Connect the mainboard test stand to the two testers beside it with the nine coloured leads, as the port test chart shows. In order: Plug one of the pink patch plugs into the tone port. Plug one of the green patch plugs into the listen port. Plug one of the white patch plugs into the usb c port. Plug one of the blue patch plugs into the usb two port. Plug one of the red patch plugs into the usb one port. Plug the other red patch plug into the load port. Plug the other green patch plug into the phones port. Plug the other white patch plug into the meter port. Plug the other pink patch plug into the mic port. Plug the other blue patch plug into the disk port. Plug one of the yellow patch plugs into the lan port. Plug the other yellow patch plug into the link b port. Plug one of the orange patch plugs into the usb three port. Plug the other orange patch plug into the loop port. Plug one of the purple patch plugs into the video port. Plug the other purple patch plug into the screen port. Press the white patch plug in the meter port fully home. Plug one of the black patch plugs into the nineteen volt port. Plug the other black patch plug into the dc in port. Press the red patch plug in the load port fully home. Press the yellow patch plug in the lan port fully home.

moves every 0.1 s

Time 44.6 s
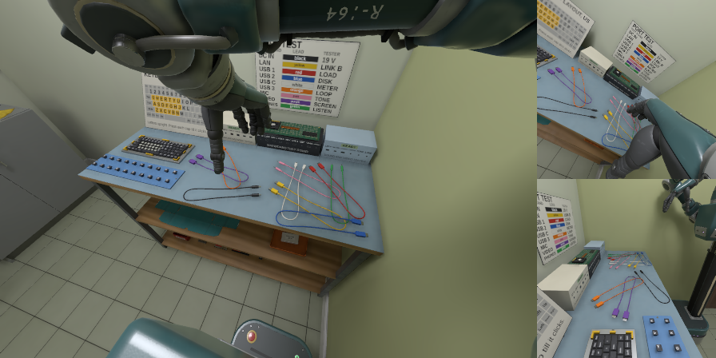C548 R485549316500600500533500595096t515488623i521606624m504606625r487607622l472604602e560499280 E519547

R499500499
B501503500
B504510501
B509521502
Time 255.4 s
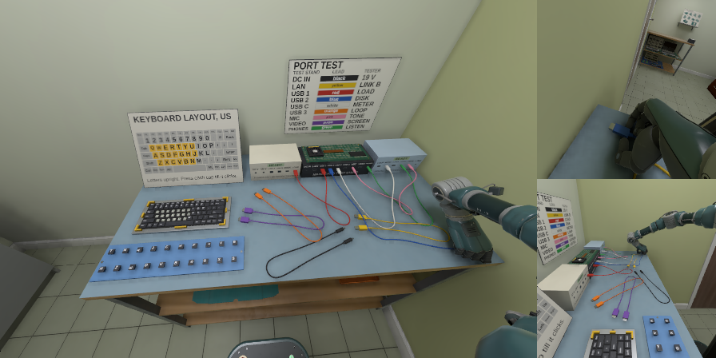C545 R661643311541591497502495400009t518529607i518562608m506543574r490540566l479539560e617563270 E496545

Rt499503500i500495500
Rt499503500i500494500
R499499498t500502499i501497498
R499493498t501509496i502491494m500500498r500500497l500500498
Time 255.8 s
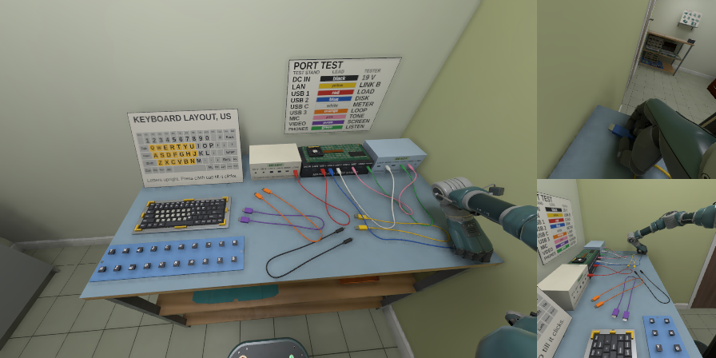C545 R661643311541591496502495400005t518531607i518558609m506543574r490540566l479539560e617563269 E496545

R499485499t501516492i503486490m500500497
R499472499502500500500t501513493i502488492m500500497r500500497l501500497
R496464499503499500500t500507496i501492495m500500497r500500497
R485464503503492500500t500506496m500500497l501501497
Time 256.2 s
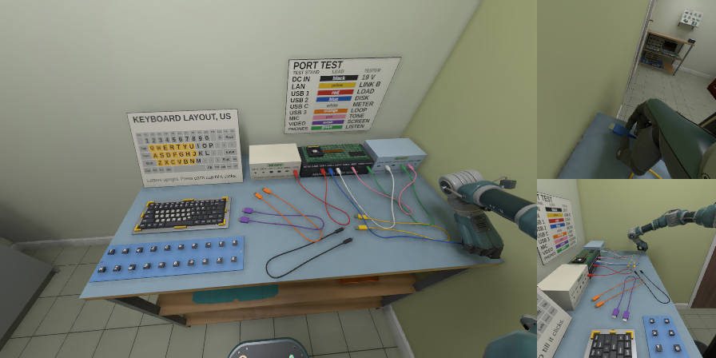C545 R660634311540591498503497400004t518532606i518559608m506543570r490540562l479539556e619560264 E496545

R470470510503483500500t500508495i502490494m500500497r500500497
R456482515502475499500t500509495i502488493m500500497r500500497l500500498
R448492518501470499500t501511494i503487492m500500497l500500498
R445499520500467500500t501513493i503485491m500500497r499501497l500500498e501497499
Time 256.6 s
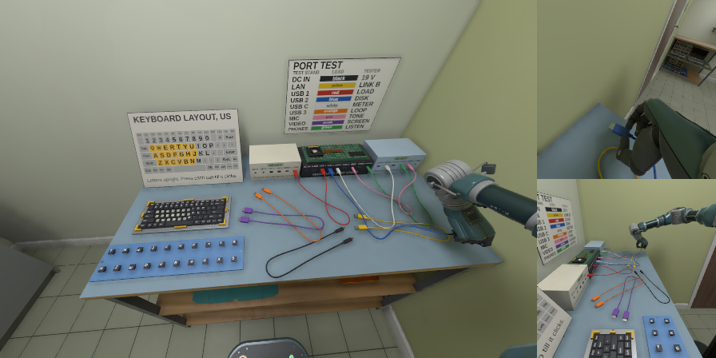C545 R644625317539591514534500406004t518533606i519559608m506543566r491540559l479540554e622557258 E496545

R445500520500467500500t501515491i503484489m500500497l500501498e500498503
R445499520500467500500t501515491i501483489m500501498e499499506
R445499519500467500500t501514492i501484490r500501499l500501499e498500508
R445499520500467500500t501515491i503483489m500501499e497499510
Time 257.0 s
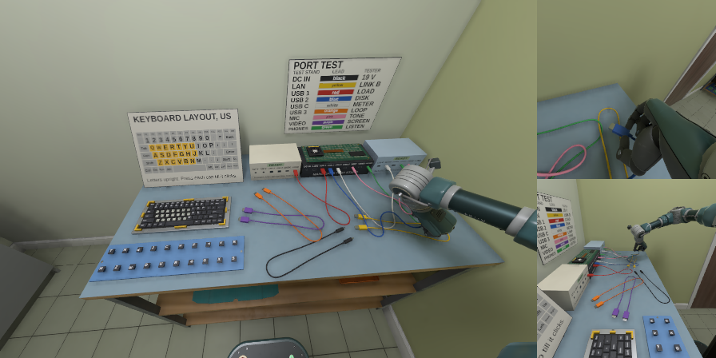C545 R625625325530591528569500428004t518533606i518559608m506544564r490541557l479541552e622556260 E496545

R446499520500468500500t501511494i503487492m500501499r500501499l500501499e496499512
R446499520500468500500t500506496i501491495r500501499
R446499520500469500500t500505497i498492495r500501499
R445499520500474500500r500501499
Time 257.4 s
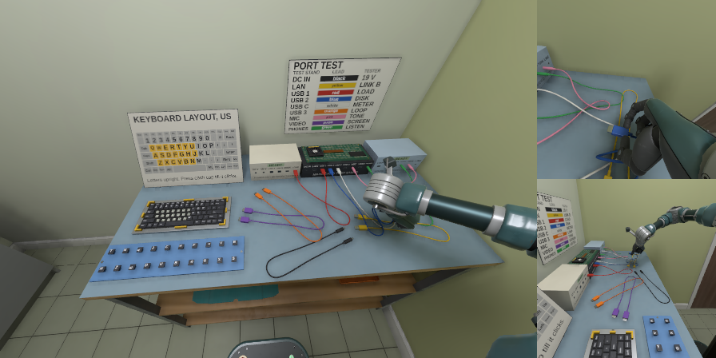C545 R602625334514591538594499467004t518533606i523559609m506545563r490542556l478542551e619556266 E496545

R444499521500480501500t501505497
R444499521500487501500e480499539
R444499520500492500500e474498544
R444499520500495500500e469500545
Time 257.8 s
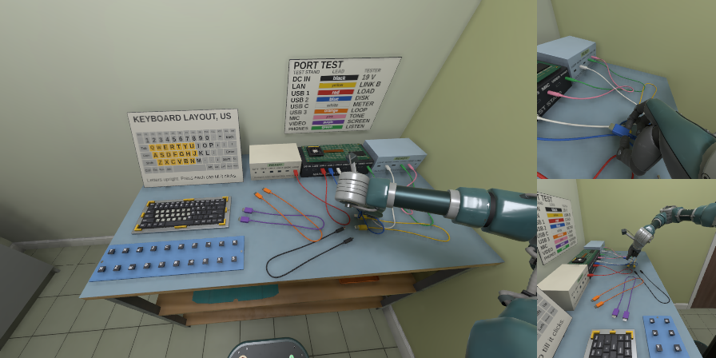C545 R576625344503592540600499493004t518533606i519559608m506545563r490543555l478542551e611556282 E496545

R444499520500495500500e466501543
R445499521501495500500
R444499521501495501500
R444499520500496501500
